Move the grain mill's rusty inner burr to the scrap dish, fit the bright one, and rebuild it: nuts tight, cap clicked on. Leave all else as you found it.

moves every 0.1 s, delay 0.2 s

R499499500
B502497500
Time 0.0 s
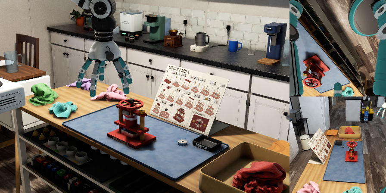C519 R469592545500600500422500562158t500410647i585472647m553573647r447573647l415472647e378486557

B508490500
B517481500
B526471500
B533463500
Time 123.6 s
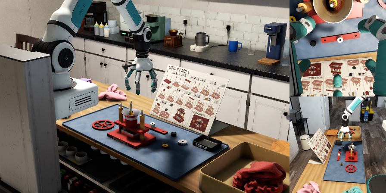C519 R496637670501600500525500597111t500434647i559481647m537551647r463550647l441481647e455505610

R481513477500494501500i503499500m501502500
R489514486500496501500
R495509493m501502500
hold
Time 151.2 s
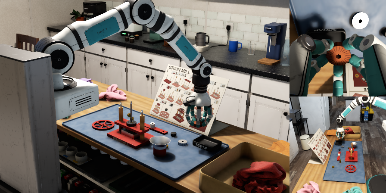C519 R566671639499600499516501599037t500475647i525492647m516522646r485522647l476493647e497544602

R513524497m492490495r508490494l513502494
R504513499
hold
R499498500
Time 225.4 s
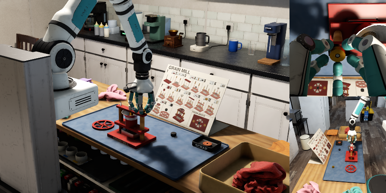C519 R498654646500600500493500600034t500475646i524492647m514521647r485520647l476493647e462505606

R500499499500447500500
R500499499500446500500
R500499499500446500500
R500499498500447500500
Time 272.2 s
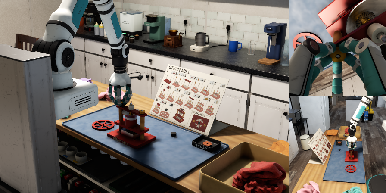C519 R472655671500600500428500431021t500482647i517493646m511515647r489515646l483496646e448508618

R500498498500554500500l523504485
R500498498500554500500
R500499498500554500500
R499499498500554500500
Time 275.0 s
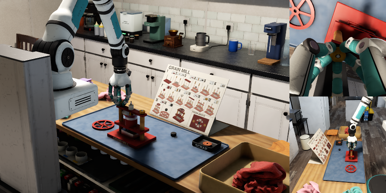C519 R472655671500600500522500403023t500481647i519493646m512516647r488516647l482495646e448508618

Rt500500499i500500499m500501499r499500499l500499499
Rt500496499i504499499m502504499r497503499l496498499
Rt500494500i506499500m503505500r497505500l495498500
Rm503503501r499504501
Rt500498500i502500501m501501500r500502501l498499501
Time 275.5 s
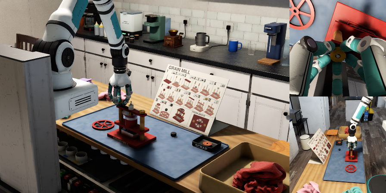C519 R472655671500600500523500403029t500478646i521492646m513519646r486518646l479493645e448508618

Rt500501500i499500501
Rt500501500
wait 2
R500499499500478500500
R500499499500456500500
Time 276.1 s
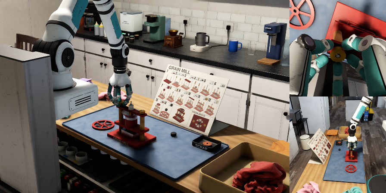C519 R472655671500600500523500403034t500475647i524492647m514520646r485521647l476492646e448508618

R500499499500447500500
R501499498500447500500
R501499498500447500500
R500499498500447501500
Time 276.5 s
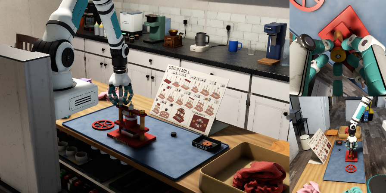C519 R472655671500600499574499433034t500475647i523492647m514520646r485521647l476492646e448508618

R500499499500446501500
R500499499500446500500
R500499499501447500500
R500499498500447500500
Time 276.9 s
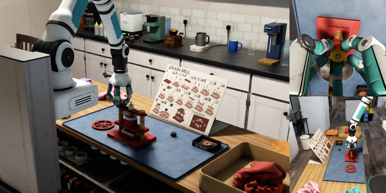C519 R472655671500600500600500506034t500475647i523492647m514520646r485521647l476492646e448508618

R501499498500446500500
R500499499500446500500
R500499499500447500500
R500499499500447500500
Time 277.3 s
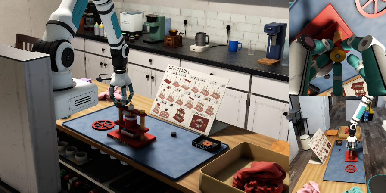C519 R472655671500600500558500581034t500475647i523492647m514520646r485521647l476492646e448508618

R500499498500446500500
R500499498500446500500
R500499498500447500500
R500499499500447500500
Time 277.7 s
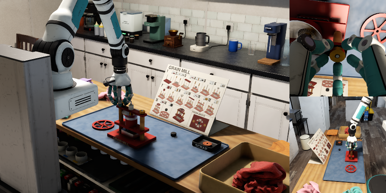C519 R472655671500600500483500598034t500475647i523492647m514520646r485521647l476492646e448508618

R500499499500446500500
R500499499500446500500
R501499498500447500500
R501499498500447500500
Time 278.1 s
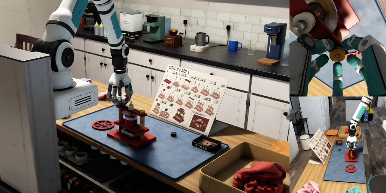C519 R472655671500600500418500557034t500475647i523492647m514520646r485521647l476492646e448508618

R500499498500446500500
R500499499500446500500
R500499499500446500500t500501500i498501500r501499500l501500500
R500499499500447500500t500505500i495502500m498497500r503496500l504501500
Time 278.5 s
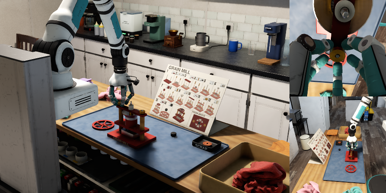C519 R472655671500600500400500491034t500475647i523492647m514520646r485521647l476492646e448508618

R500499498501448500500i495502500r503496500l504502500
R500499498501462500500t500505500i494502499m498496500r504495499l505502500
R500499498500483500500t500505500i499500499m498496500r504495499l505502500
R500499499t500500499m498496500r502498500l505502500
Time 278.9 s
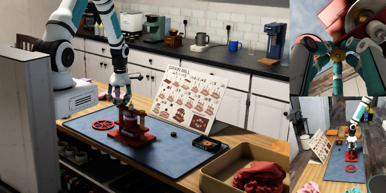C519 R472655671500600500437500422026t500480647i520494647m513518646r488517647l480494647e448508618

Rt500499499m497496500r500500499l500500499
Rt500506497i492502496m496496497r504494496l507502496
Rt500514494i483505491m491489491r510486491l516505491
Rt500516493i481506489m489486489r512484489l519506489
R501499499t500514493i482506490r511485490
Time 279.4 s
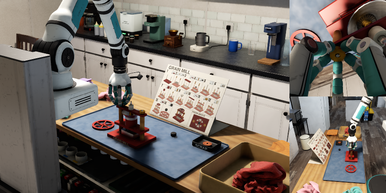C519 R472655671500600500440500420023t500480646i520494647m511515647r488516646l481494647e448508618

Ri482505490l518504490
hold
R500499499
hold
R500499499500506500500
R500499499500526500500
R500499499500545500500
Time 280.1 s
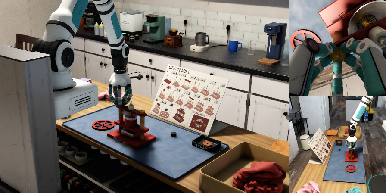C519 R472655671500600500439500421021t500482646i519495646m511515646r489515646l482495646e448508618

R500499499500553500500i481504489m488485489r512484489l519503489
R500499499500553500500t500517491i477505487m486483487r514481487l523504487
R500499498500553500500t500518490i475506485m485481485r515479485l525505485
R500499498500554500500
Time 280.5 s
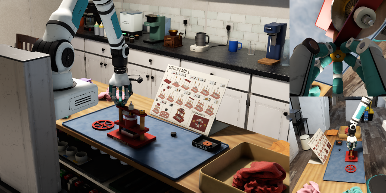C519 R472655671500600500404500473021t500482646i519495646m511514646r489515646l482495646e448508618

R500499498500554500500l525505484
R500499498500554500500m484482485
R500499498500554500500
R500499498500553500500
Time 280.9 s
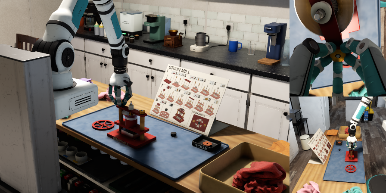C519 R472655671500600500418500558020t500482647i519495646m512514646r490514646l483495646e448508618

R500499498500553500500
R500499499500554500500r515480484l525504484
R500499499500554500500
R500499499501554500500
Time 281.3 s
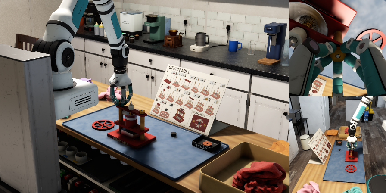C519 R472655671500600500474500597020t500482646i518495646m511514646r490514646l483495646e448508618

R500499499501553500500
R500499499500553500500
R500499499500554500500
R500499499501554500500
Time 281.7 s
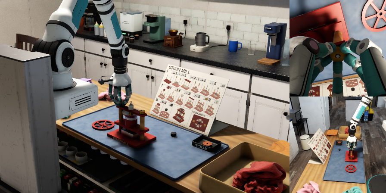C519 R472655671500600500550500586020t500482647i518495646m511514646r490514646l483495646e448508618

R500499499501554500500l525503484
R500499499501554500500
R500499499500553500500
R500499499500553500500
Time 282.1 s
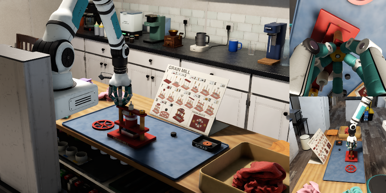C519 R472655671500600500599500514020t500482647i518495646m511514646r489514646l483495646e448508618

R500499499500554500500
R500499499501554500500
R500499499501554500500
R500499499500554500500
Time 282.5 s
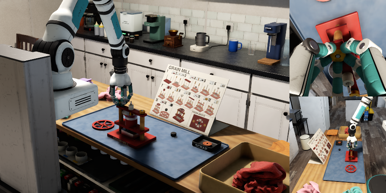C519 R472655671500600500580500440020t500482647i518495646m511514646r489514646l483495646e448508618

R500499499500551500500t500515492i480504489m487485488r513484488l521503488
R500499499500533499500t500506497i492502496m495494496r505494496l508501496
R500499499500513499500t500499500i500501500m500501500r499500500l499500500
Ri501500500
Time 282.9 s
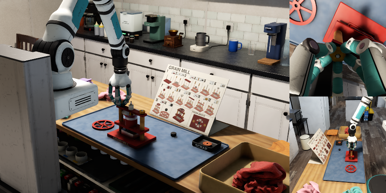C519 R472655671500600500527500404020t500482647i519495646m511514646r489514646l483495646e448508618

Rt500499500m500500499r500500499
Ri500500499m500500499r500500499l500499499
Rt500497499i502499499m501501499r499501499l498498499
Rt500494500i505498500m503504500r497504500l495497500
Rt500495500i504497500m503504501r497504500
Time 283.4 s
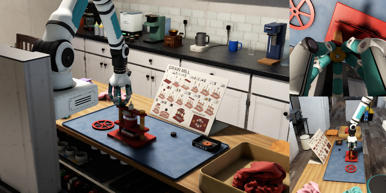C519 R472655671500600500523500403026t500479647i521495646m513517646r488517646l480494646e448508618

Rt500498500i502498500m502503501
Ri500499500m500501501r499501500l499500500
hold
hold
R501499499500478500500
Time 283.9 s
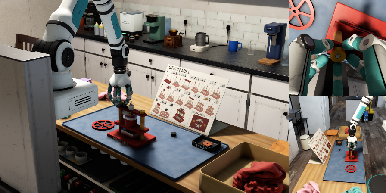C519 R472655671500600500523500403035t500475646i524492646m515520647r485520646l476492647e448508618

R501499499500456500500
R500499499500447500500
R500499498500447500500
R500499498500447501500
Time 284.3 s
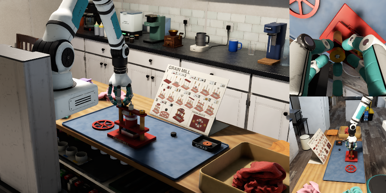C519 R472655671500600500567499426034t500475646i524492646m515520647r485520646l476492646e448508619

R500499498500447501500
R500499499500446500500
R500499499500446500500
R500499499500446500500
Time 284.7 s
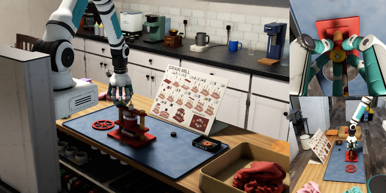C519 R472655671500600500600500496034t500475646i524492646m515520647r485520646l476492646e448508618

R501499498500447500500
R500499498500447500500
R500499499500447500500
R500499499500446500500
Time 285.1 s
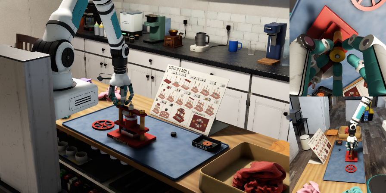C519 R472655671500600500580500561034t500475646i524492646m515520647r485520646l476492646e448508618

R500499499500446501500
R500499498500446501500
R501500498500447500500
R501499498501447500500
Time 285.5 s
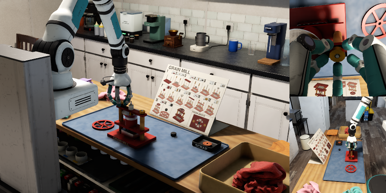C519 R472655671500600500512500599034t500475646i524492646m515520647r485520646l476492646e448508618

R500499499501446500500
R500499499500446500500
R500499498500447500500
R500499499500447500500
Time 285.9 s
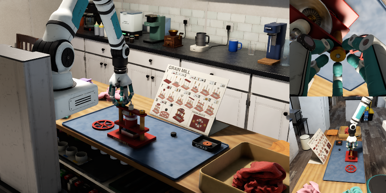C519 R472655671500600500430500572034t500475646i524492646m515520647r485520646l476492646e448508618

R500499499500446500500
R500499498500446500500
R500499498501447500500
R500499499501447500500m499499500l501500500
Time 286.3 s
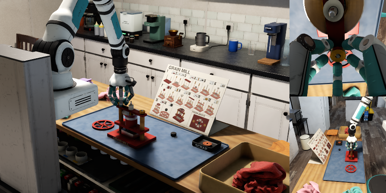C519 R472655671500600499401500511034t500475646i524492646m515520647r485520646l476492646e448508619

R500499499500446500500t500504500i497501500m497496500r502497500l504501500
R500499498500447500500t500505500i496501500m497496500r503497500
R500499498500462500500t500505500m497495499r503497500l505501500
Rt500505500i496501500m497495499r503497500l505501500
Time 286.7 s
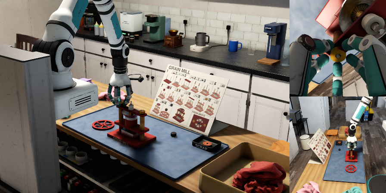C519 R472655671500600499423499437030t500477646i523493646m513518647r486519646l478493647e448508619

R501499499501497500500t500503500i496501500m499499500r503496500l505502500
Rt500499499i496501500l500500499
R500500499500500500500t500503499i498501499m497496498r501498499l504501498
R500500499t500510495i489504493m492488492r507490493l514504492
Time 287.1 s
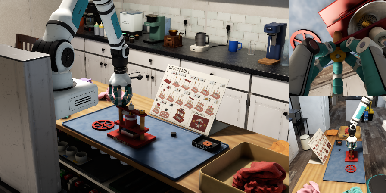C519 R472655671500600500440500420024t500481647i520494647m512517647r488516647l481494648e448508618

Rt500516492i480506487m487481486r512483487l522507487
R500499499500516500500t500515492m487481487
R500499498500537500500t500512494i484504491m488484490r510486491l518506490
R500499498500550500500m488485490l518505490
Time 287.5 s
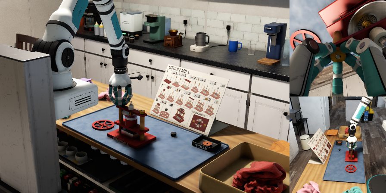C519 R472655671500600500433500426021t500482646i518495646m512515646r490515646l482495646e448508619

R500498498500553500500t500514492i482505489m486483487r511484489l520505488
R500499499500554500500t500517490i478506486m484481484r513482486l524507485
R500499499500554500500m483480483r514481485l525507484
R500498499500554500500t500518490i477506486m483480484
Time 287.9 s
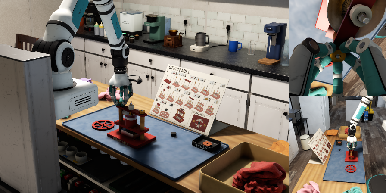C519 R472655671500600500400500492020t500482646i518494646m512515646r490515646l482494646e448508619

R500498498500553500500
R500499498500553500500
R500499499500554500500
R500498499500554500500
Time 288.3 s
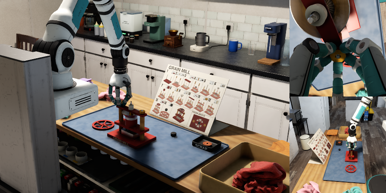C519 R472655671500600500418500557020t500482646i518494646m512514646r490515646l482494646e448508618

R500498499500554500500
R500499499500554500500
R500499499500553500500
R500498499501553500500
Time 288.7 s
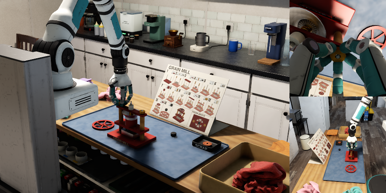C519 R472655671500600500494500600020t500482646i518494646m511514646r490515646l482494646e448508619

R500499499501554500500
R500499499500554500500
R500498499500554500500
R500498499500554500500
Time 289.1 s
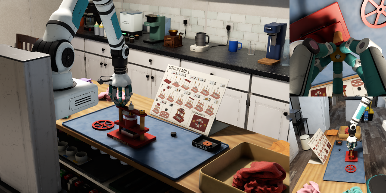C519 R472656671500600500559500581020t500482646i518494646m511514646r490515646l482494646e448508619

R500499499501553500500
R500499499501553500500m482481484l525506485
R500498499500554500500
R500499499500554500500
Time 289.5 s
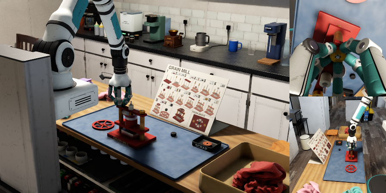C519 R472656671500600500599500515020t500482646i518494645m511515646r490515646l482494646e448509619

R500499499500554500500
R500498499500554500500
R500499499500553500500
R500499499500553499500
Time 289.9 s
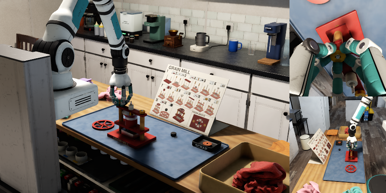C519 R472656671500600499573500432020t500482646i518495645m511515646r489515646l482493646e448509619

R500498499500544499500t500510495i487502493m490488492r509489493l514505492
R500498499501523500500t500501500i499500500m499499500r501499500l502501500
Rt500499500i501500500m500501500r499500500l500499500
Rr499500499l500499499
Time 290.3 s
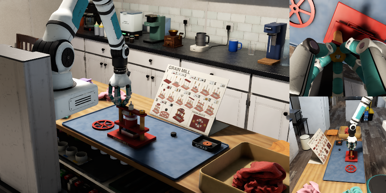C519 R472655671500600500523500403022t500482647i519495646m512516647r489516646l482494647e448508619

R501500498500500500500t500499499i500500499m500500499l500499499
Ri500500499m500500499r500500499l499499499
R500499498t500496499i504498499m502503499r498503499l496498499
Rt500496500r498503500l496498500
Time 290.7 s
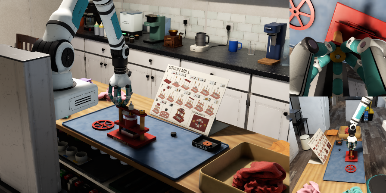C519 R472656671500600500522500403025t500480646i520494646m512517647r488517646l480493647e448508619

Ri503499500l497499500
Ri501500501
Ri500500501l500501500
Rt500499500
Ri500499501
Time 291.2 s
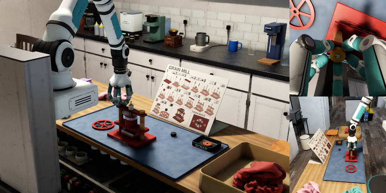C519 R472655671500600500522500403032t500476646i523493646m514520646r486519646l476492646e448508619

Rr500501501
hold
R500499499500490500500
R500499499500469500500
R500499499500453500500
R500499498500448500500
R501499498500447500500
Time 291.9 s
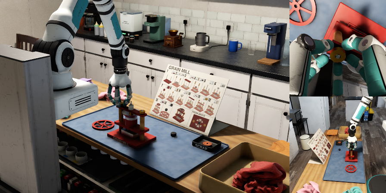C519 R472655671500600500550500413033t500475646i524492647m514520646r486520647l477492646e448508619

R501499499500446500500
R500499499500446500500
R500499499500446500500
R500499498500447500500
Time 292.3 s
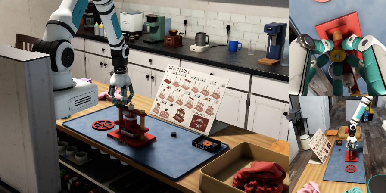C519 R472655671500600500594500465033t500475646i524492647m514520646r486520647l476492646e448509619

R500499498500447500500
R500499498500446501500
R500499499500446501500
R501499499500447500500
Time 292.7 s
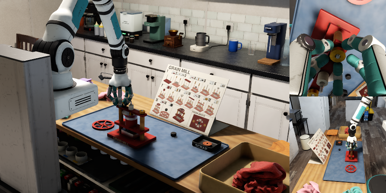C519 R472655671501600500591500542033t500475646i524492647m514520646r486520647l477492646e448508619

R500499499501447500500
R500499498500446500500
R500499498500446500500
R500499499500447500500
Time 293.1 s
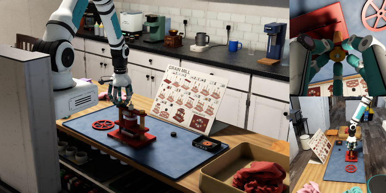C519 R472655671500600500524500597033t500475646i524492647m514520646r486520647l477492646e448508619

R500499499500447500500
R500499499500446500500
R500499498500446500500
R500499498500447500500
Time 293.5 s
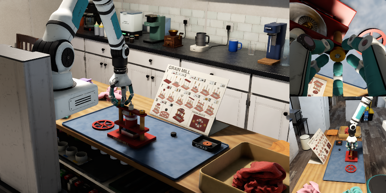C519 R472655671500600500457500590033t500475646i524492647m514520646r486520647l477492646e448508619

R501499498500447500500
R501499499501446500500
R500499499501446500500
R500499498500447500500
